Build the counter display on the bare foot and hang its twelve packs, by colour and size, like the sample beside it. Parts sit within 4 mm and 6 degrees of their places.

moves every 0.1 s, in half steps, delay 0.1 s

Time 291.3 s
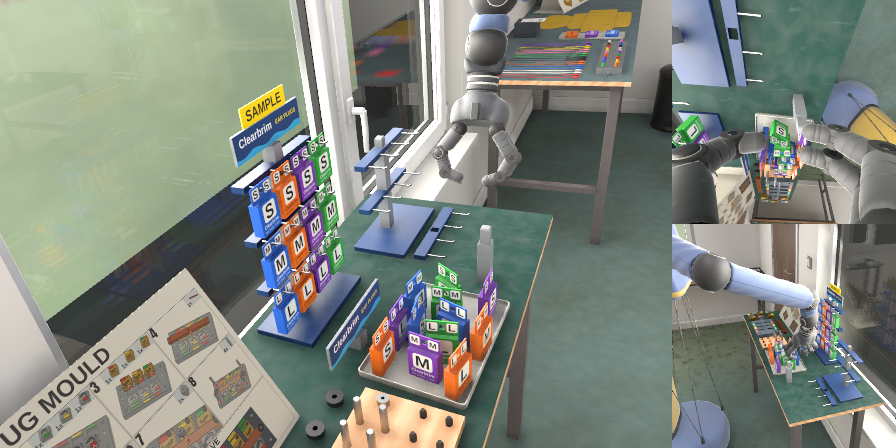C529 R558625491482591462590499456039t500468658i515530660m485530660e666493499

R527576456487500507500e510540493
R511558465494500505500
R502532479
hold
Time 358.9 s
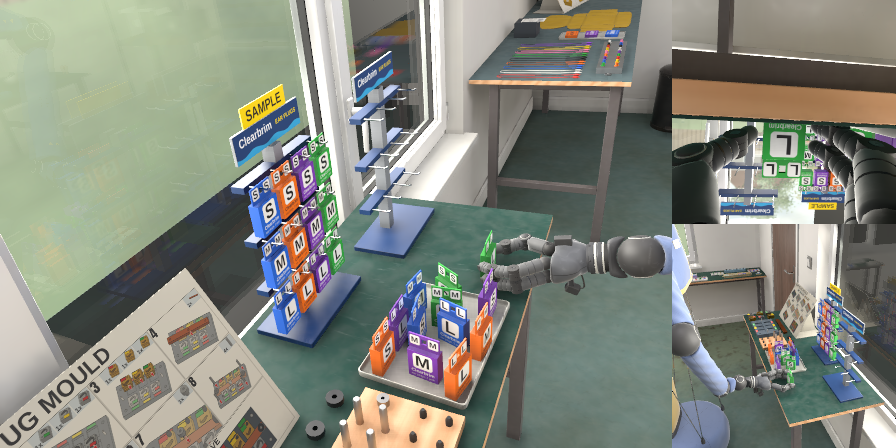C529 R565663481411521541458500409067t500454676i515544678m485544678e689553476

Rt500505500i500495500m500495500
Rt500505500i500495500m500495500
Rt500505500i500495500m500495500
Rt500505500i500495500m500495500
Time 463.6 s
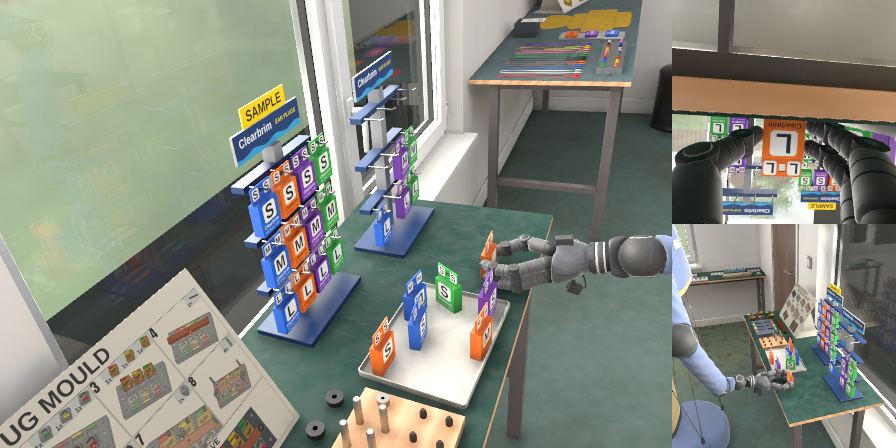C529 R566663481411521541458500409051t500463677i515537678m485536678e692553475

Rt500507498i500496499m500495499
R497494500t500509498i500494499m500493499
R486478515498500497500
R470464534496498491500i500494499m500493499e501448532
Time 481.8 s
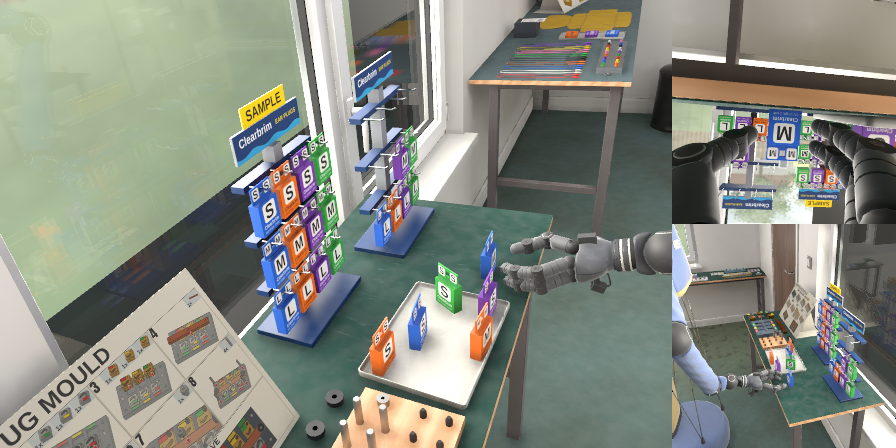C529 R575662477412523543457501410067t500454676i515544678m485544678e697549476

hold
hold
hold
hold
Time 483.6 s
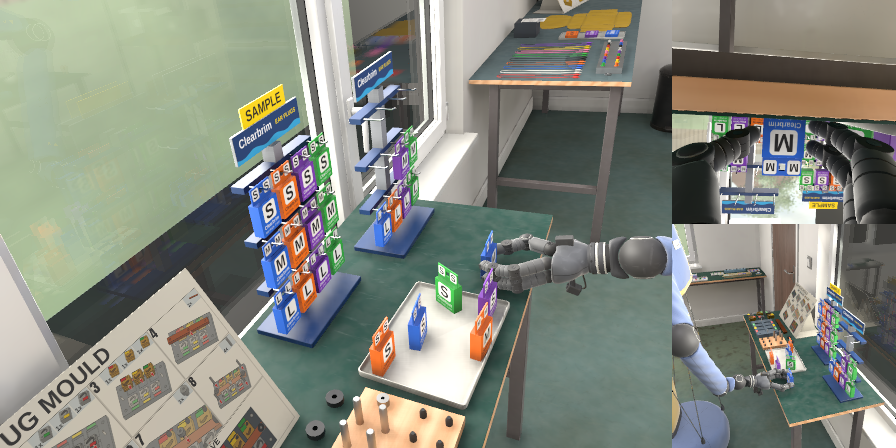C529 R566662481412520542457500410060t500458676i515540678m485540678e690554476

Rt500504500i500495500m500495500
Rt500504500i500495500m500495500
Rt500499500i500499500m500495500
Rt500502500i500499500m500499500
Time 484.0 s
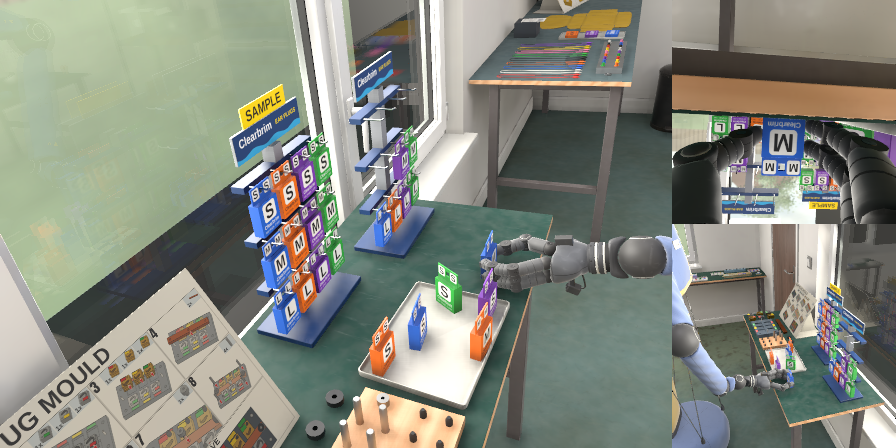C529 R565662481412520542457500410051t500461676i515535678m485535678e690554476

Rt500505499i500497499m500498499
Rt500509499i500494499m500496499
Rm500495499
R499494498t500508499i500494499m500494499
R487472507499500496500i500493499m500493499
R473448514496500491500e507446530
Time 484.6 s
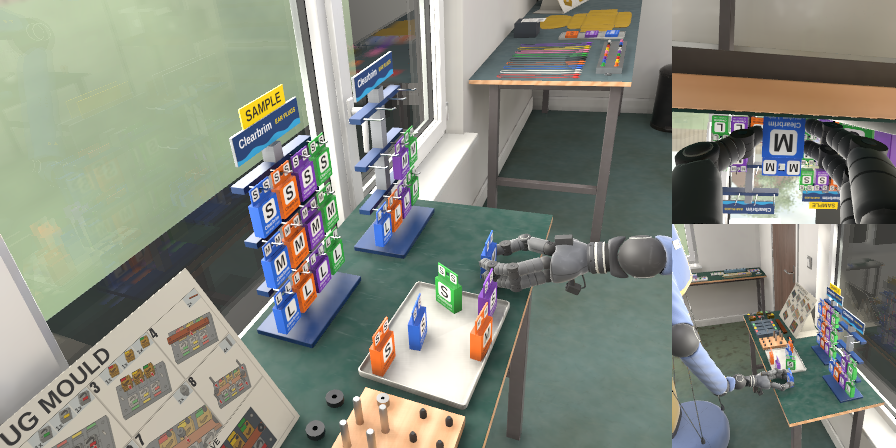C529 R565662481412521542457500410049t500463677i515535678m485535678e690553476

R452434525492500486500t500508498e503430538
R437432536492500481500e501424539
R429432539490500480500e497424537
R431432538490500480500e497426534
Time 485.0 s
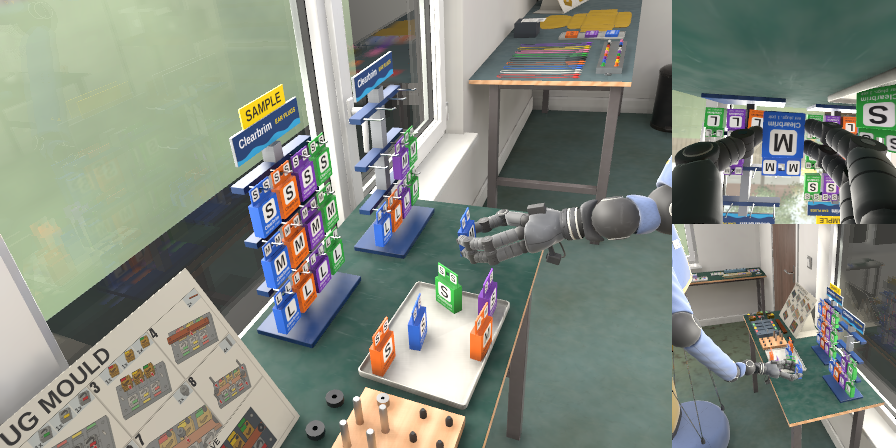C529 R554649488415532542456500410049t500463676i515534678m485534678e691540483

R432432539490500480500e491430531
R432432539490500480500e487432529
R431432538489500478500e480436527
R433434536489502478500e475444523
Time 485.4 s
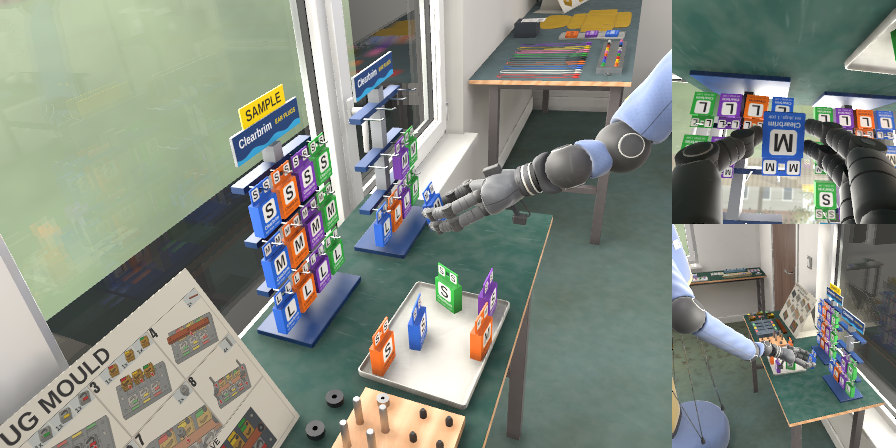C529 R539636497421547540455501411049t500463676i515534678m485534678e688526489

R442442532492502481500e470454519
R458456523494500485500
R478474511
R494488502
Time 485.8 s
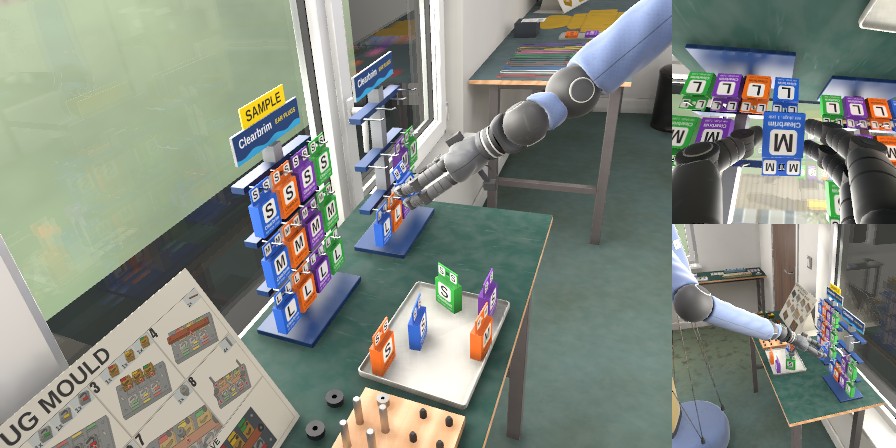C529 R528625504428558538454501411049t500463676i515534678m485534678e682516493

R500496497
hold
hold
hold
hold
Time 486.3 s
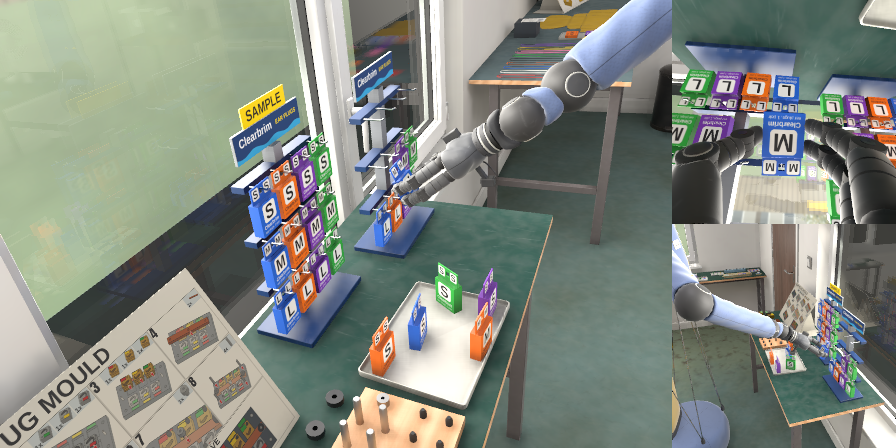C529 R527625504428558538454501411049t500463676i515534678m485534678e682515494

hold
R485496503504498512500
R470496509506496523500
R471502511509496526500
R477506509510498525500
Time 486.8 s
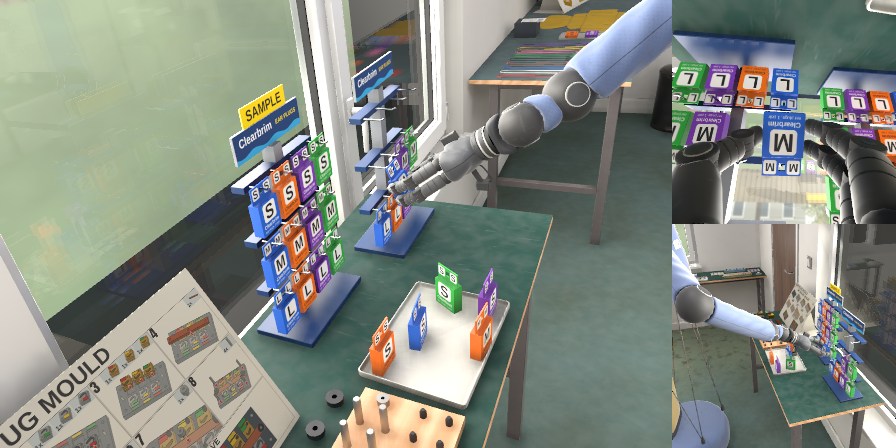C529 R524625505423552538456500410049t500463676i515534678m485534678e681518493

R481508508511500522500
R481506508511500519500
R480504507509500516500
R481500508508500514500
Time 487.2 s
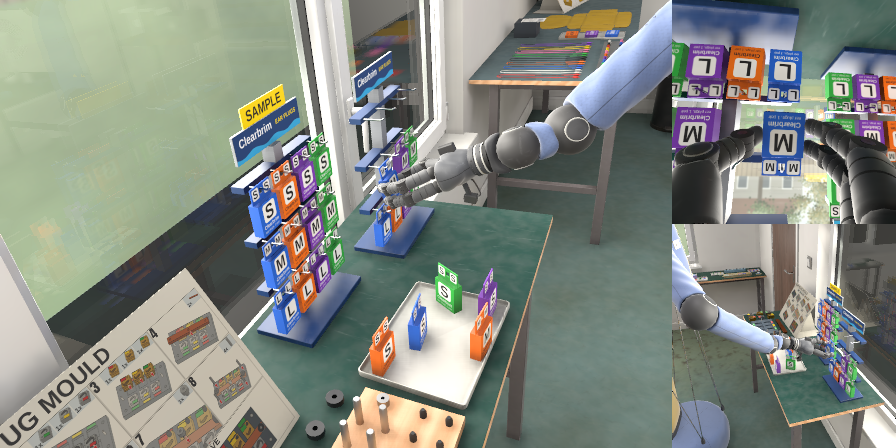C529 R519627507416537540457499410049t500463676i515534678m485534678e677527491

R482500506507500513500
R485500506508502511500e473524493
R491498501
R496498498502500503500
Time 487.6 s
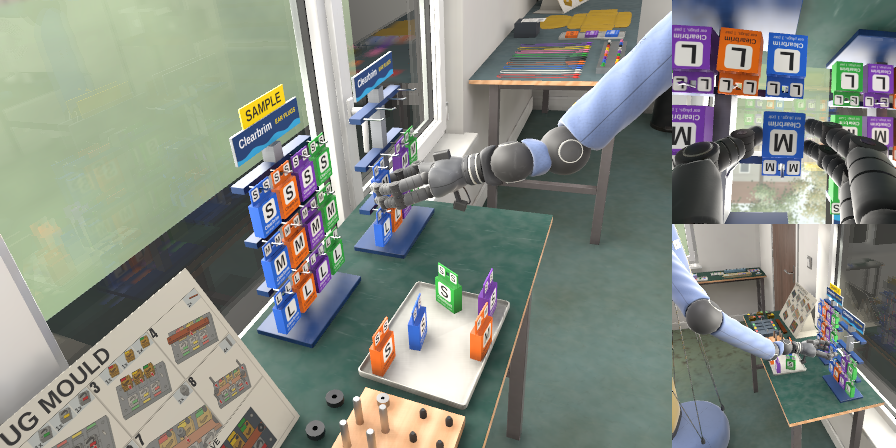C529 R515627510413527541457500410049t500463676i515534678m485534678e672532489

hold
hold
hold
hold
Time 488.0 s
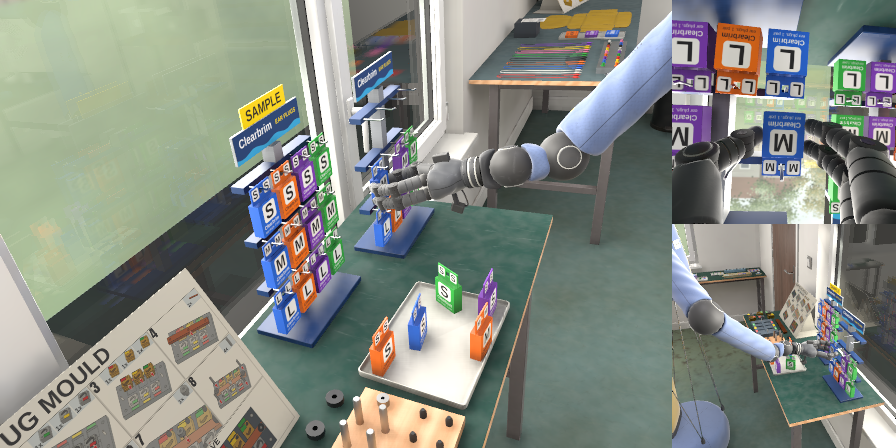C529 R514627510413525541457500410049t500463676i515534678m485534678e671533489

hold
R500498497501500502500
R500500497502500503500
R500500497502500503500
Rt500506499i500495499m500496499
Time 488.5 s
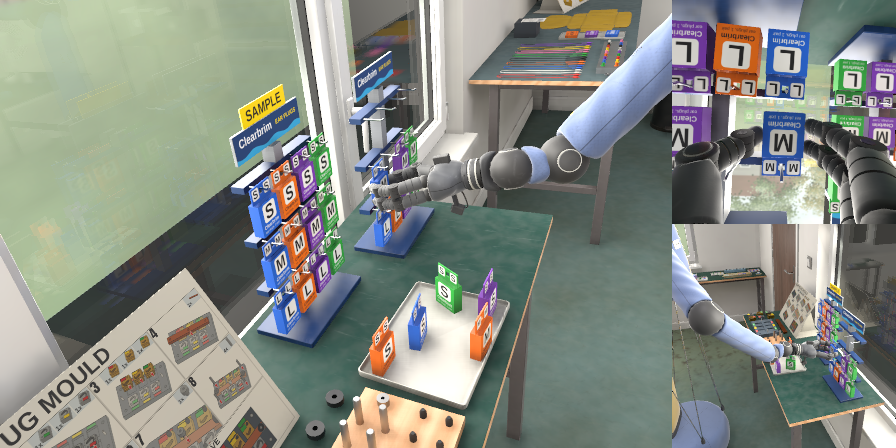C529 R514628510412524542457500410049t500463676i515534678m485534678e671534489

R500496497t500502500i500498500m500498500
Rt500499500i500501500m500501500
Rt500498500i500502500m500502500
Rt500497500i500503500m500503500
Rt500496500i500504500m500504500
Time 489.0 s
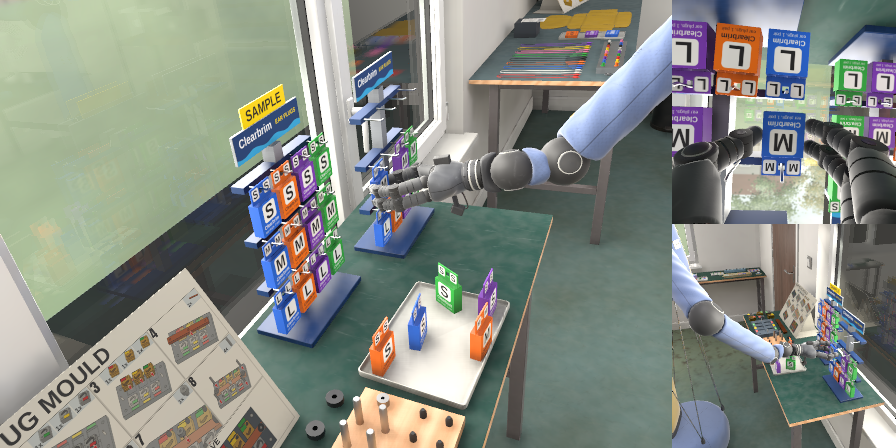C529 R514628510412523542457500410053t500461677i515536678m485536678e671535488

Ri500504500m500504500
Rt500498500
hold
hold
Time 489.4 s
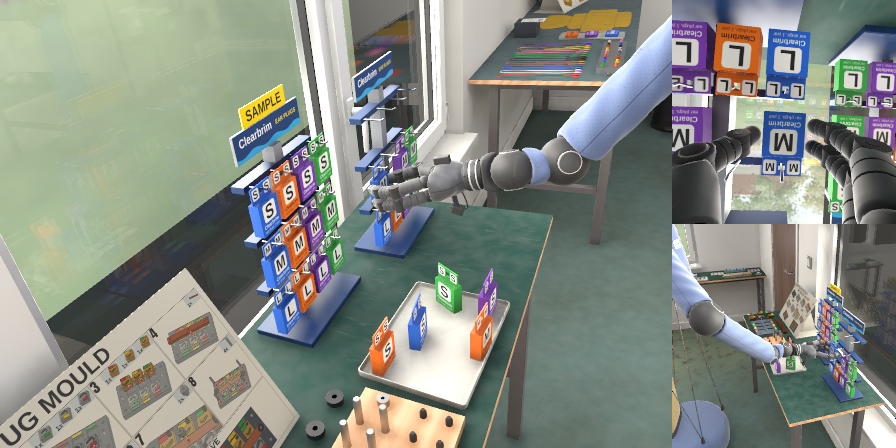C529 R514628510412523542457500410060t500458677i515540678m485540678e671535488

R505496494t500504500i500495500m500496500
R533496481t500503500i500498500m500498500
R560496464500498497500t500506499i500495499m500495499
R561496441504486485500t500507500i500493500m500493500
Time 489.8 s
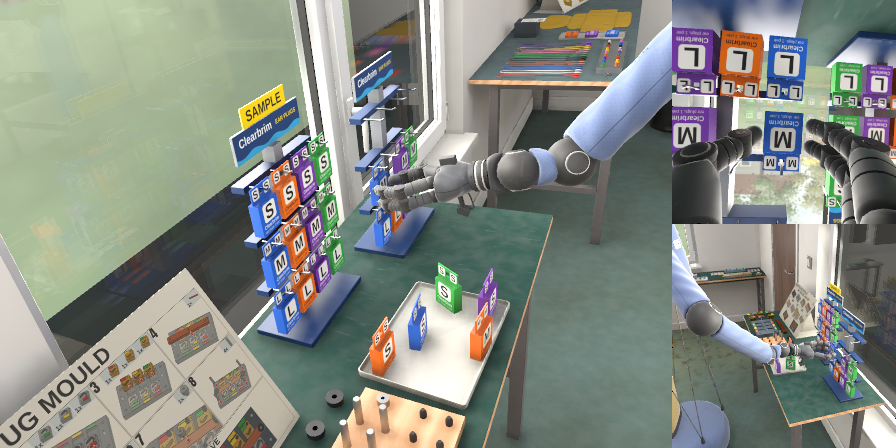C529 R519628507412524542457500410055t500460677i515538678m485538678e673534488

R545496423506472471500t500512500i500488500m500488500e547434518
R531496416508462460500t500511500i500488500m500489500
R521498413508458453500t500512500i500488500m500488500
R520498412508456450500t500502500i500498500m500498500
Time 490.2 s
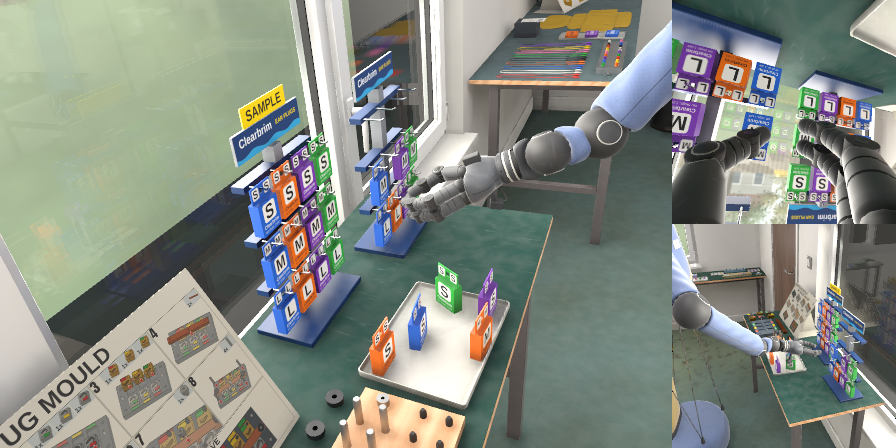C529 R528628491413542525478513403031t500473676i515526678m485526678e683523491

R521496413508454450500t500505499i500496499m500496499
R520498412508454450500t500501500i500499500m500499500e471434521
R520498412508456450500t500504499i500497499m500497499e446440521
R518496413508456450500t500502500i500498500m500498500
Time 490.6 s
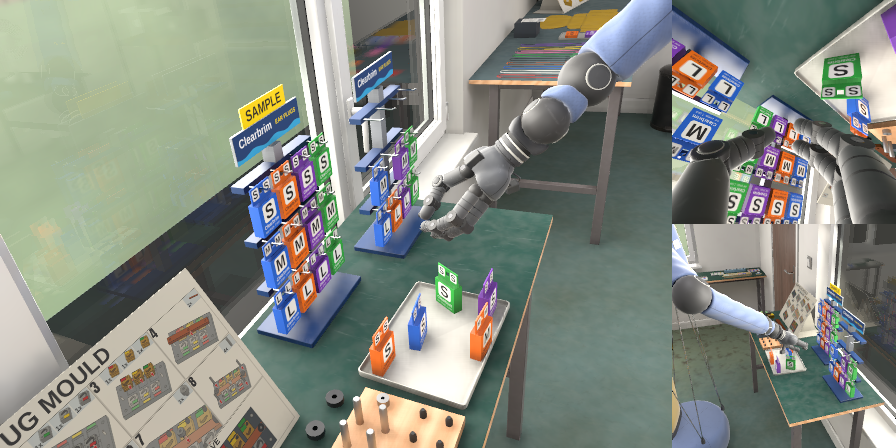C529 R534629472428570503516521404022t500477676i515522678m485522678e683508495

R517496411509456447500t500501500i500499500m500499500
R517498411509456447500t500503499i500497499m500498499
R517500411509458447500t500499500i500501500m500501500e353458508
R517500411510458449500t500502500i500498500m500499500e346474498
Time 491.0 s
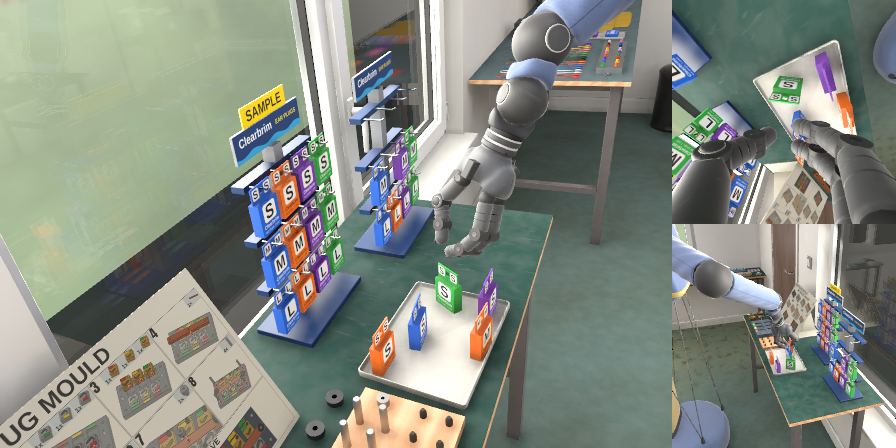C529 R539630452459591490552515416017t500480676i515519677m485520677e665499498

R514498411510458449500t500504499i500497500m500497500e343506485
R515502415509460451500t500506498i500495499m500495499e341514474
R514506421509462454500t500499501i500501501m500501501
R510516439509472464500t500496502i500502501m500501501
